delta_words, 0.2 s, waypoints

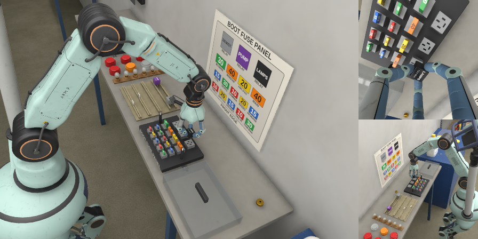R 97 782 758, 1 100 1, 90 -1 43, 25, tips 0 -17 145, 19 11 146, -19 11 145. Base. Camera 1753, 5 69 72, 100 -7 0

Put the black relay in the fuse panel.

R right 5 down 11 near 12 tipaway 0 close 15t500518490i474487485m525486485 B500500500
